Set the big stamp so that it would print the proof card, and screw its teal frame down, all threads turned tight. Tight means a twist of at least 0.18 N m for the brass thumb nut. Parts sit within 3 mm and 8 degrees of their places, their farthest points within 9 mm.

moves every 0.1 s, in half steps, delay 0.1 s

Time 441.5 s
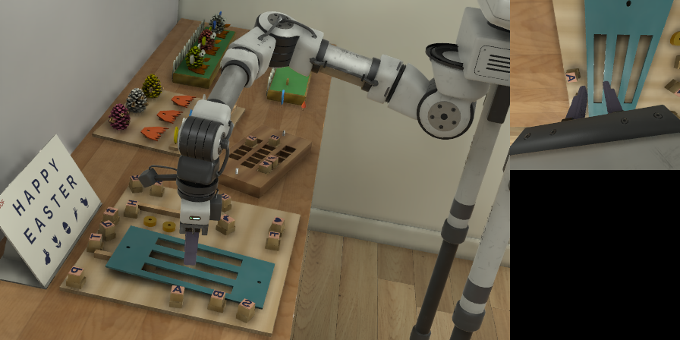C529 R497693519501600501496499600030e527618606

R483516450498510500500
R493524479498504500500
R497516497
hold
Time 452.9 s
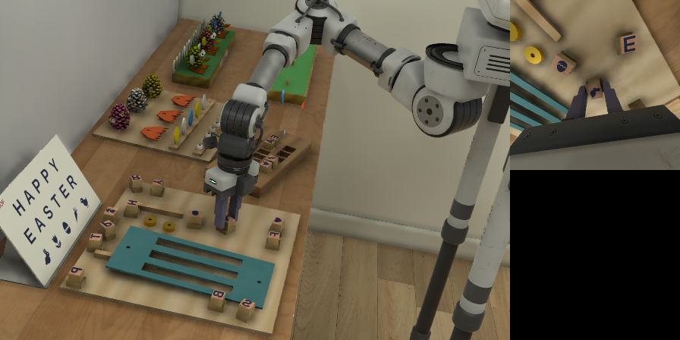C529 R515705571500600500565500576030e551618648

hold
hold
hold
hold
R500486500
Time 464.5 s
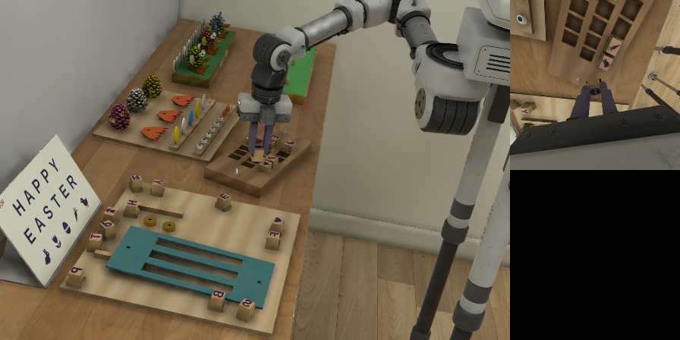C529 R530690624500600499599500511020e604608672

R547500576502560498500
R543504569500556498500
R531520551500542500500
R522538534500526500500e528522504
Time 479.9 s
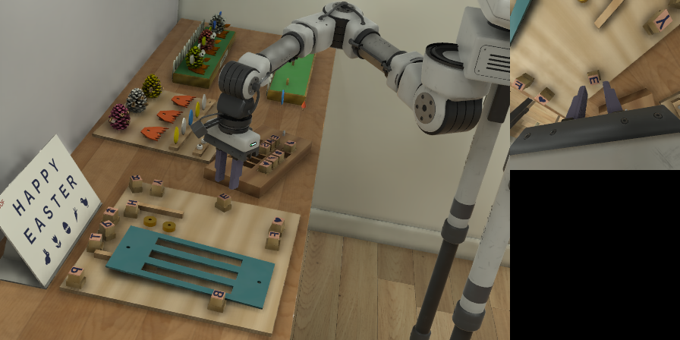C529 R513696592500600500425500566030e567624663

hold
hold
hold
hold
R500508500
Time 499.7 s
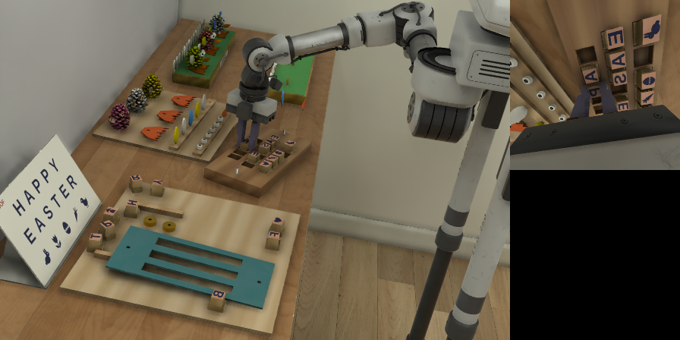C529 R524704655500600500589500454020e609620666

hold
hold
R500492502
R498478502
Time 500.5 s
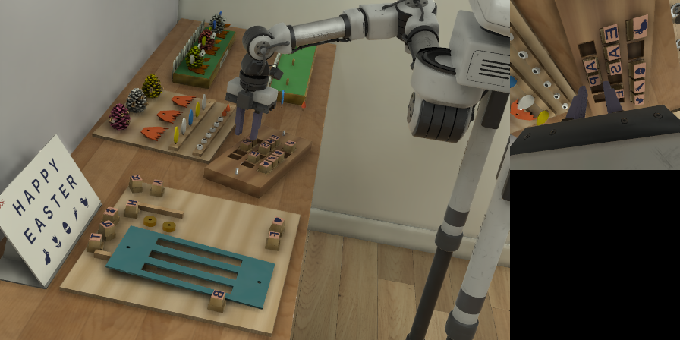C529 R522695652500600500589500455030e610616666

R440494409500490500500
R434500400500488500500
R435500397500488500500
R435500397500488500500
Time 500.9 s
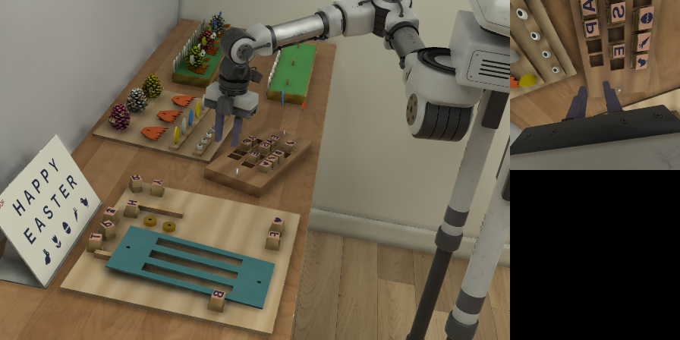C529 R509693632500600500593500463030e594614664

R435500397500488500500
R435502395500486500500
R435502395498486500500
R435500397498488500500e404518453
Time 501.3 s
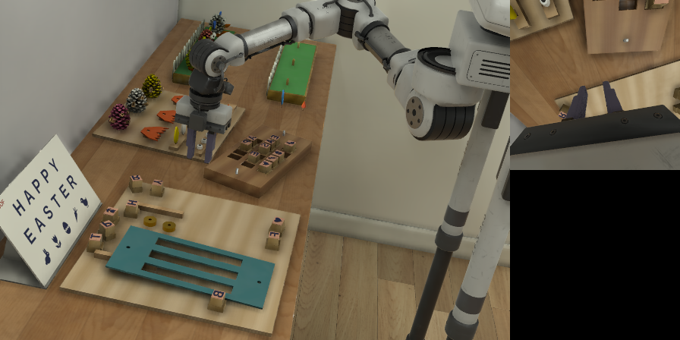C529 R495693610500600500596500472030e572615658

R433500398500488500500
R433502398500488502500
R435502397500488502500
R435500397500488500500
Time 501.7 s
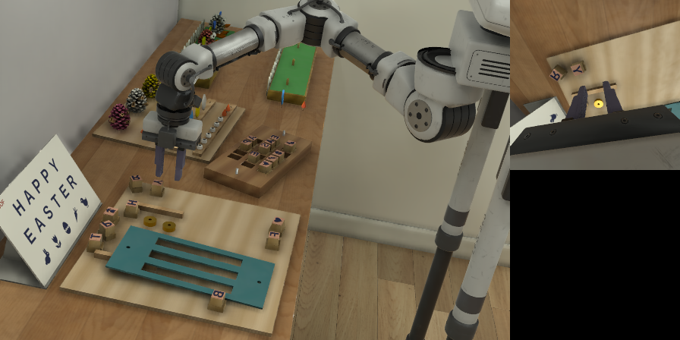C529 R481693587500600500598500481030e551618646

R435500397500486500500
R435500395498486502500
R433500398498488502500
R433500398500488502500
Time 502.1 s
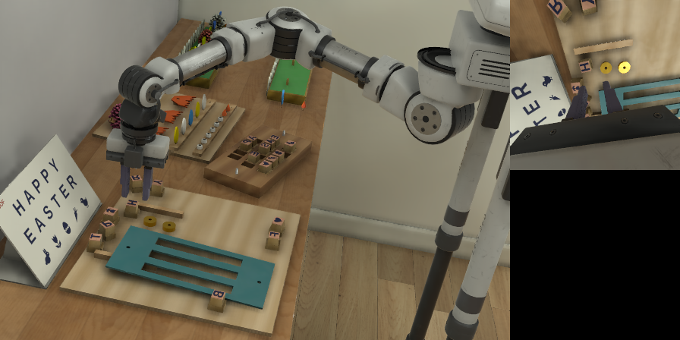C529 R466693564500600500600500491030e534621627

R439502405500488502500
R448504419500490502500
R464510446500494500500
R480520474500496500500
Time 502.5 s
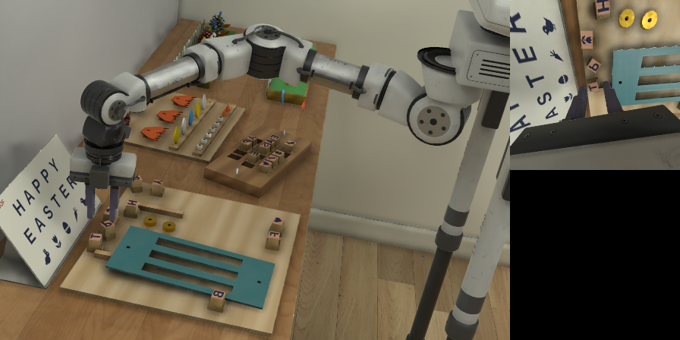C529 R454694545500600500600500499030e523624605

R492520491
R498510498
hold
hold
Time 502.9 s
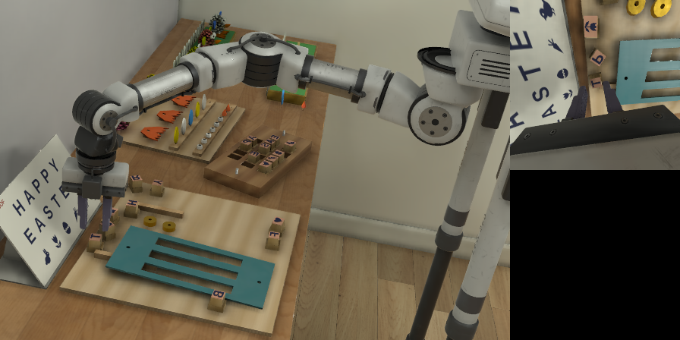C529 R452697543500600500600500500030e521627600

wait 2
R500508502
R502516500
R502528500500498500500
R502534500
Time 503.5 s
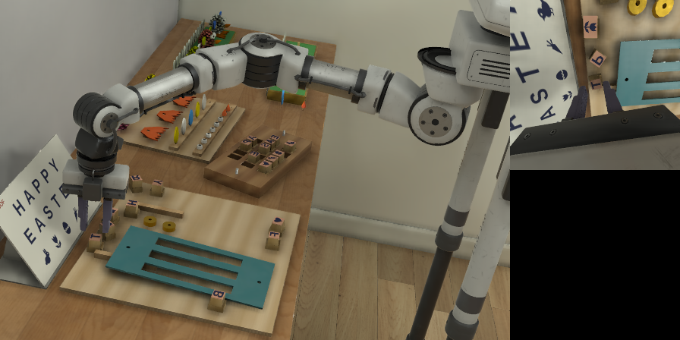C529 R453699543500600500600500500030e521628600

R500530500
R500520500
R500510500
hold
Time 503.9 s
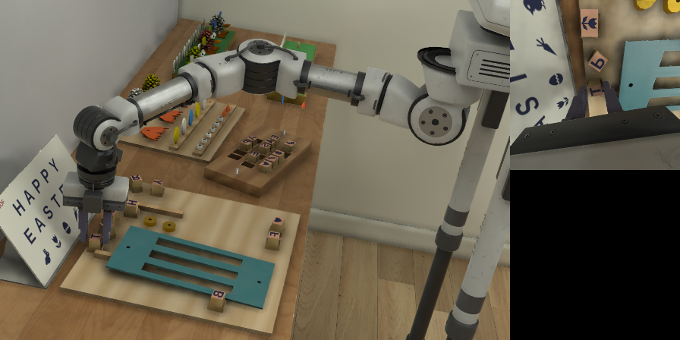C529 R453705543500600500600500501030e521631600

hold
R500500500500500500480
hold
hold
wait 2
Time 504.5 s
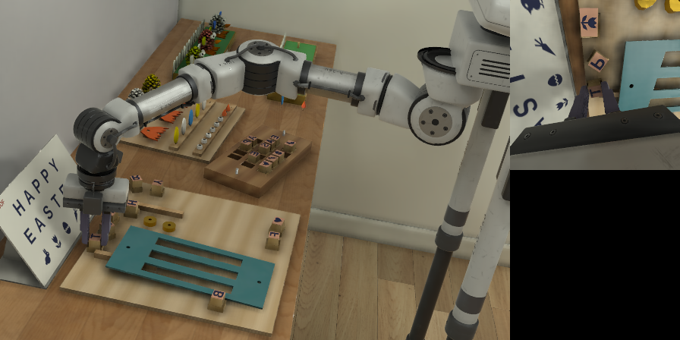C529 R453705543500600500600500501021e521631600

hold
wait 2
R500486500
R502470502
R511446514500502502500
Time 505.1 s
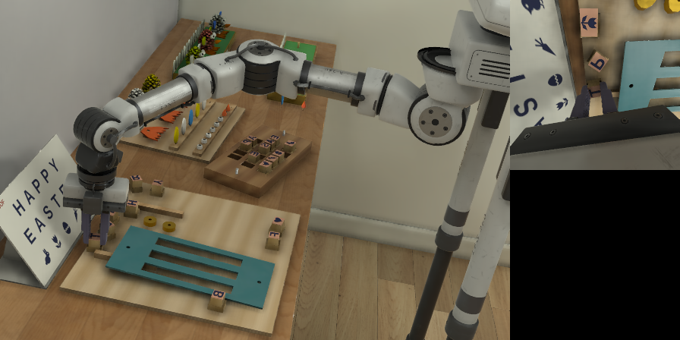C529 R453704543500600500600500501020e521630600

R523432530500504500500
R543444556498508498500
R560468581498512500500e546478603
R571486595500512500500e558484610
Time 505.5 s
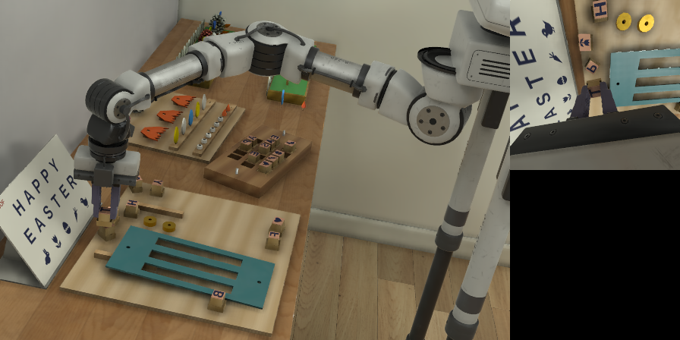C529 R458692550499600500600501498020e525622610

R575496601500512498500e565482603
R577500600500514498500
R577500600500514498500
R577500600500514498500
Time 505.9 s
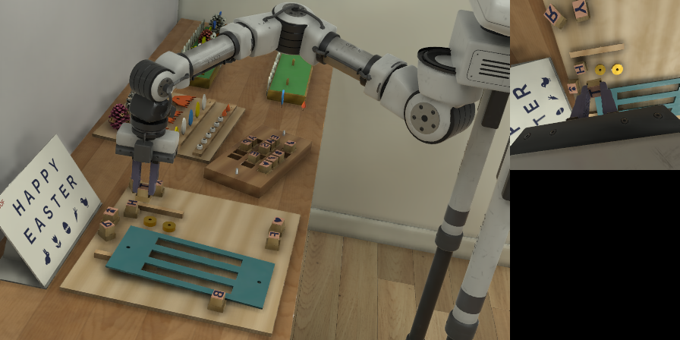C529 R474691571499600500599501488020e539618633

R575500601500514498500
R575500601502514498500
R577500600502514500500
R577500600500512500500
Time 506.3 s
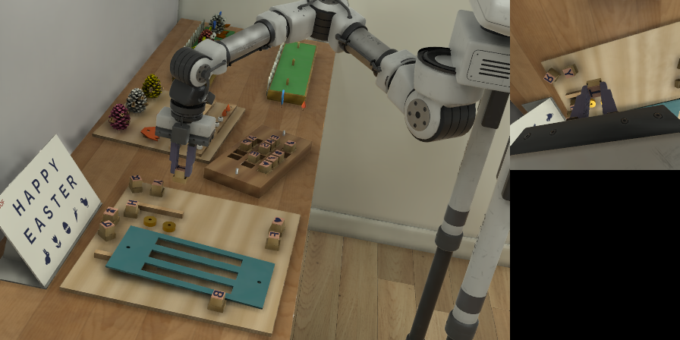C529 R491690593500600500597500478020e559615650

R575498601500512498500e608496549
R574498599500514498500
R574500599500514498500
R576498598500512500500
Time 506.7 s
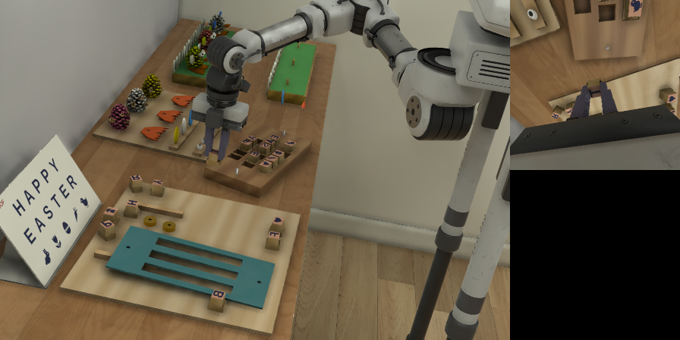C529 R507690615500600500595500468020e583613661

R576498598500512500500
R572500597500514500500
R568504590502512498500
R553520568502508498500
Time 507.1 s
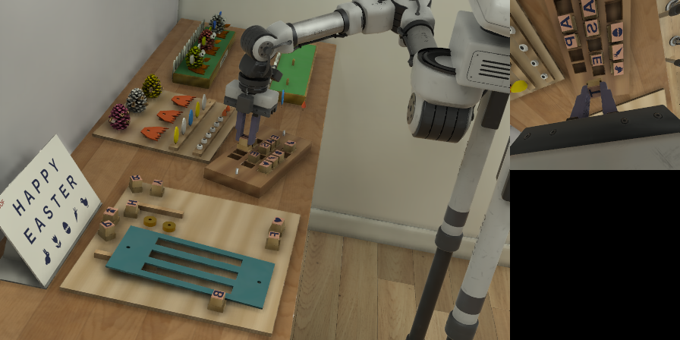C529 R524690636499600499591500459020e608612665

R534538546500506500500
R515542523500504500500
R504534507e501524506
R500518500
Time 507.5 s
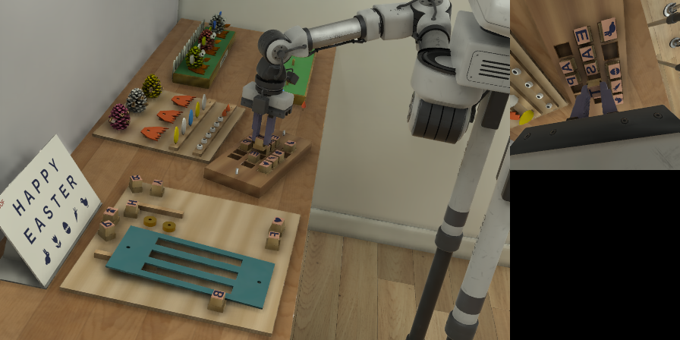C529 R532696647500600499589500454020e617615665

hold
hold
R500500500
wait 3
R500512500
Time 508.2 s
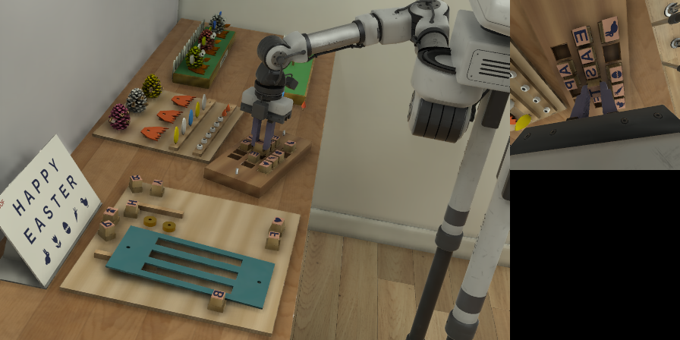C529 R532699647500600499589500454020e617617665

R498522500
R498526500
R500522500
R500514500
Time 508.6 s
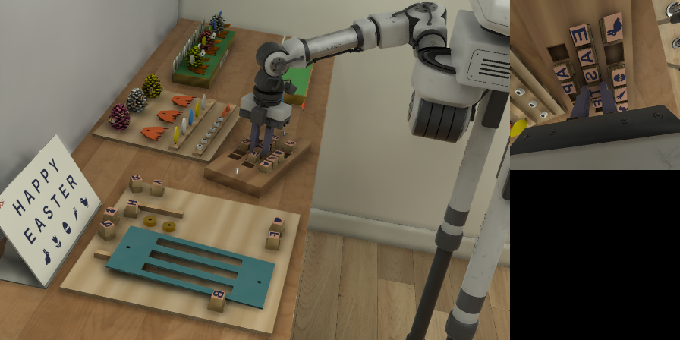C529 R532703647500600499589500454020e616619666

hold
hold
R500500500
hold
hold
hold
R500500500500500500510
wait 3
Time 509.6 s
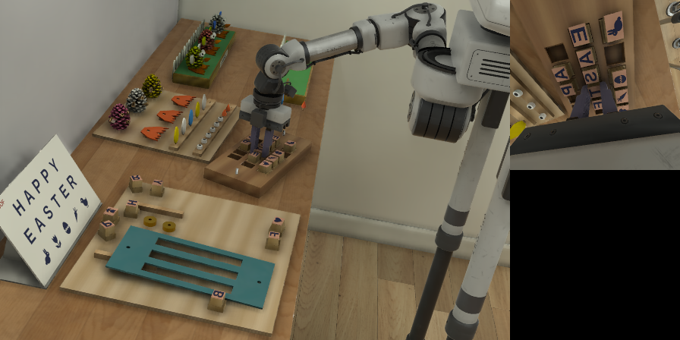C529 R532704647500600500589500454020e616619666

hold
hold
R500496500
R500484500
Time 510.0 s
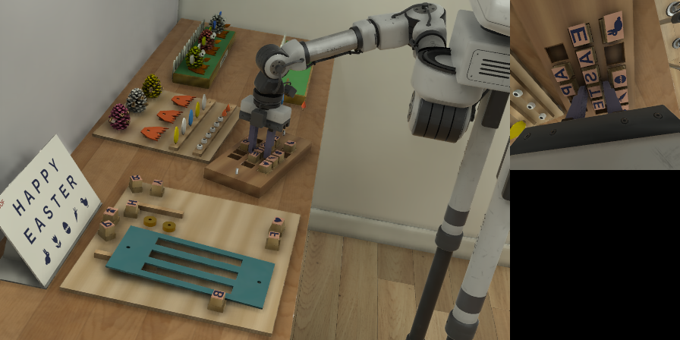C529 R532704647500600499589500454030e616619666

R495466497
R486450484500498500500
R468448466500494500500
R444470438500492500500
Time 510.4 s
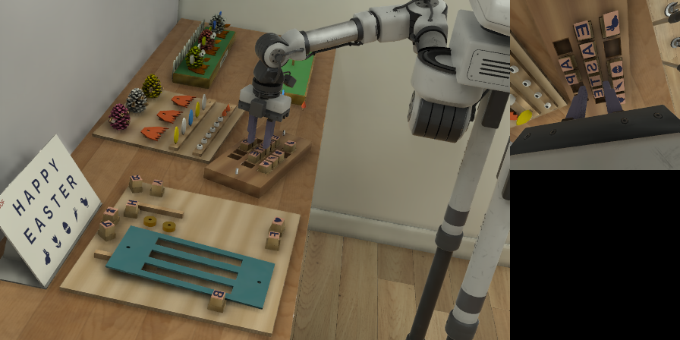C529 R530696645500600500589500455030e616616665

R426490420500490500500
R415500410500488500500
R413500408500486500500
R413500406500486500500
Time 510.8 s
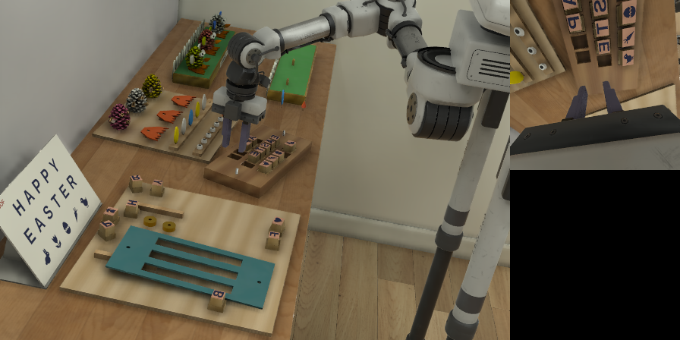C529 R513693627500600500593500463030e596614664

R415500406500488500500
R415502408500488500500e390518462
R415502408498486502500
R413500406498486502500
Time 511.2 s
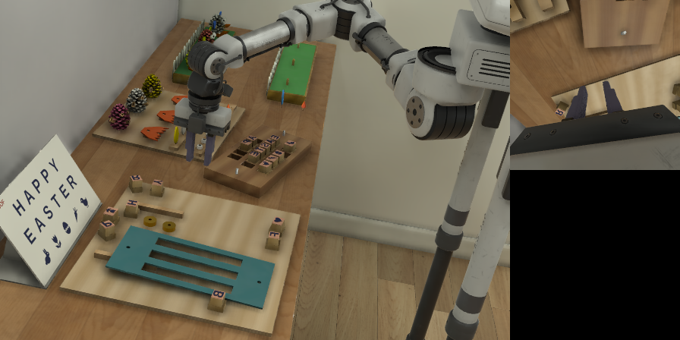C529 R494693607501600500596499472030e571616657

R413500408500488502500
R415502408500488500500
R420502413500488500500
R428502423500490502500
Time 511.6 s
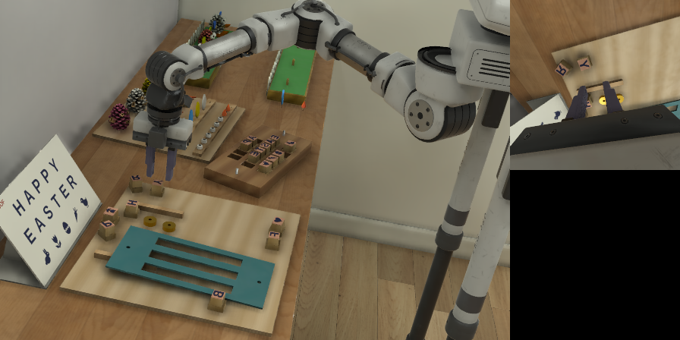C529 R475693587501600500598499482030e548619643

R445508442500492502500
R469518468
R489522488
R498514498
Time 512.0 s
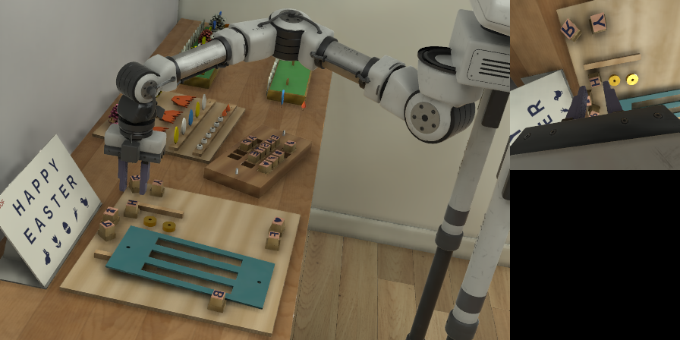C529 R466696576500600500599500486030e536622631

hold
hold
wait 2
R500506500500496500500
R500516500500494500500
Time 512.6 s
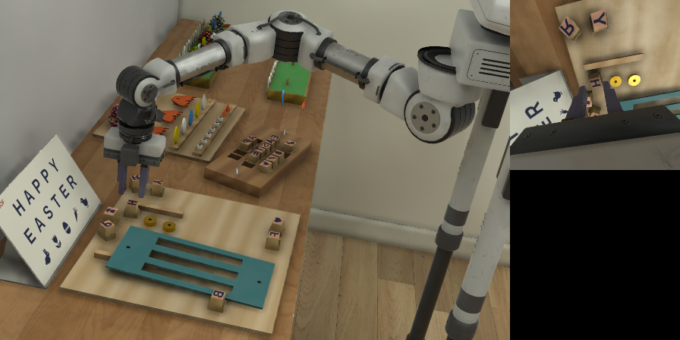C529 R465697576500600500599500486030e536623630

R502528500
R502534502500498500500
R500530500
R500520500
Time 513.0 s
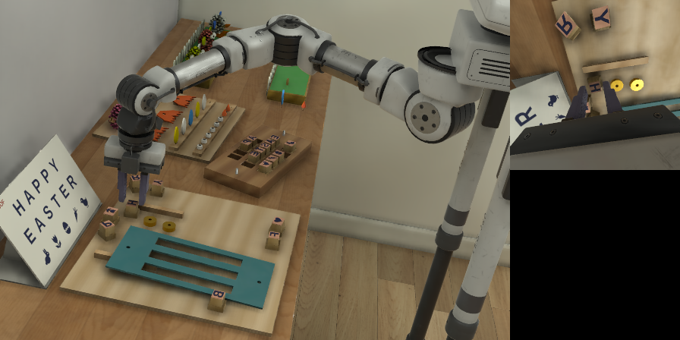C529 R466702576500600500599500489030e536626630

R500510500
hold
hold
R500500500500500500480
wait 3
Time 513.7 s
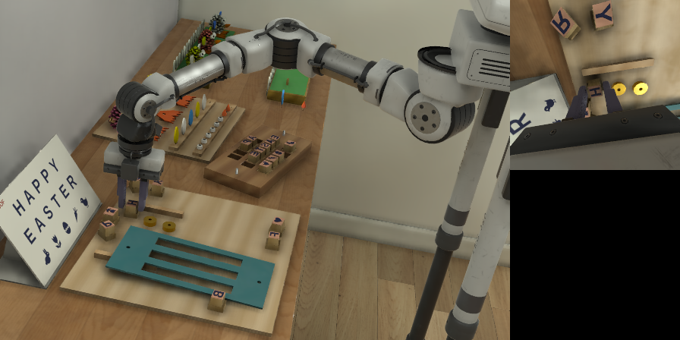C529 R466705576500600500599500490030e535627630

hold
hold
hold
hold
R500488500
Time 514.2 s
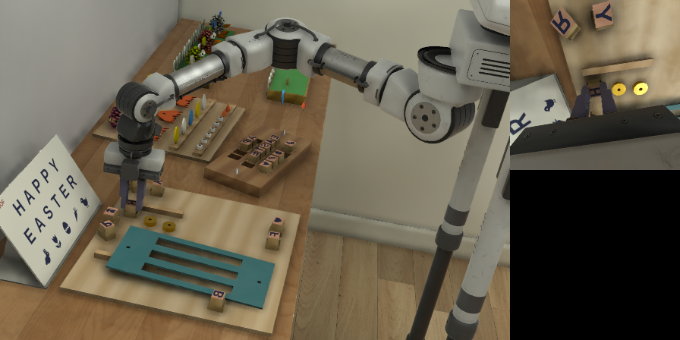C529 R466705576500600500599500490020e535627630

R502470502500498500500
R506446509500492500500
R515432521500482500500
R529444541500464500500
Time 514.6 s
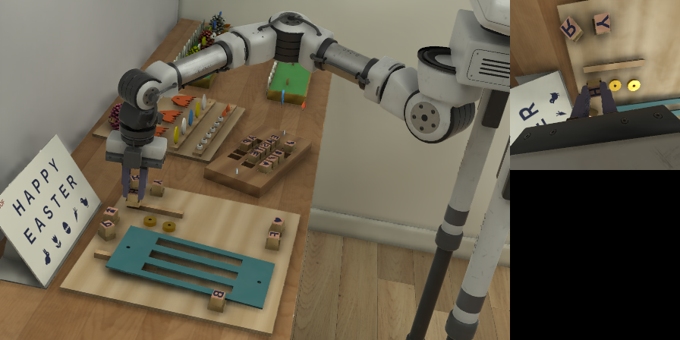C529 R467697577499600500600501494020e536624631

R541468559500450500500e548488551
R548488570500442498500e558502559
R550496573500436498500
R552498573500436500500
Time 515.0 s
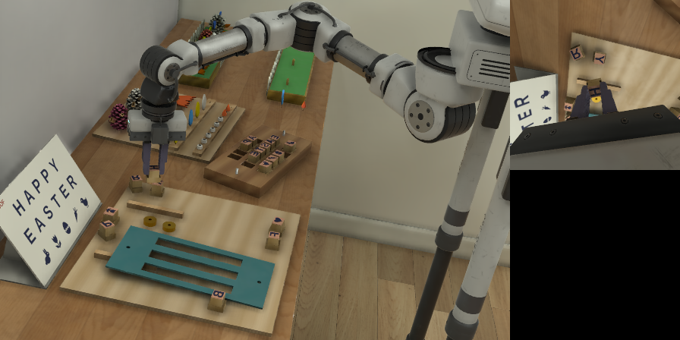C529 R476691590500600500595500532020e547620642

R552500573500436500500
R551500575500436500500
R553500575500436498500
R553498575502434498500
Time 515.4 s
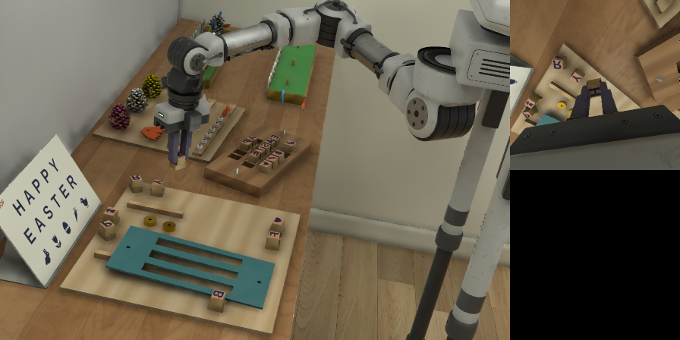C529 R487690607499600500568501573020e561620653

R552498573502434500500
R553500575500436500500
R553500575500436500500
R551498575500436500500
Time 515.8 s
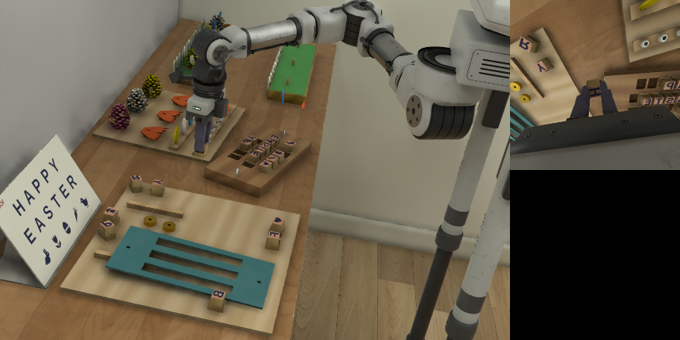C529 R499690623500600500526500597020e578621661

R550498573500436500500
R552500573500436500500
R550500573502436500500
R550498573502436498500
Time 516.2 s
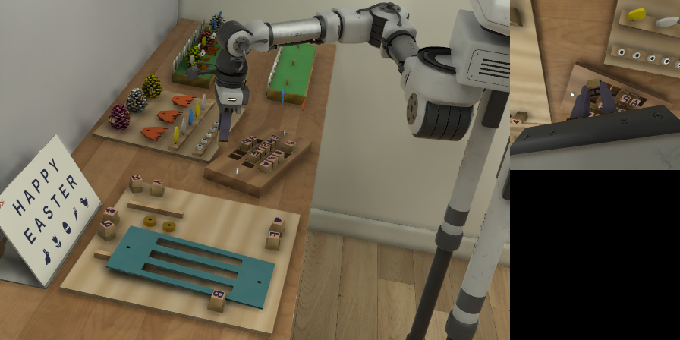C529 R510690639499600500478500598020e594622665

R550498571500436498500e567512506
R549500569500438500500
R549500569500440500500
R547498568500440500500
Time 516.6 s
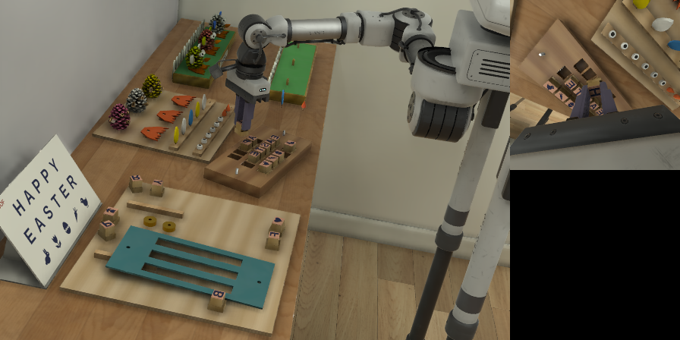C529 R521690654500600500436500577020e609624667

R544504562500444500500
R533522548502458500500
R521540532502472500500
R509542514500486500500
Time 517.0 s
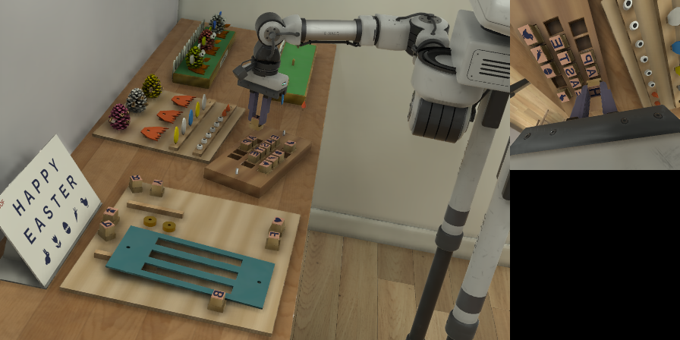C529 R529693666500600500413500549020e619626666

R503532503
R500516500
R500506500500500500500
hold
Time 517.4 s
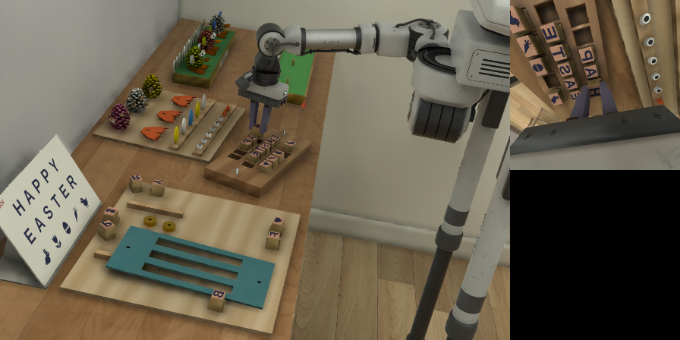C529 R530698667500600500411500546020e620629666

hold
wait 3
R500512498
R500522498
R500526500
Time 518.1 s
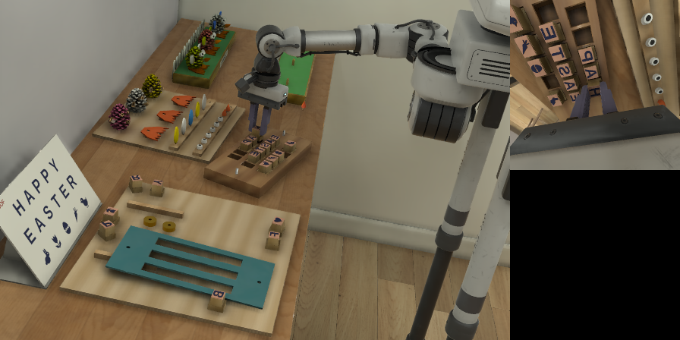C529 R530700667500600500411500546020e620630666

R500522500
R500514500
hold
hold
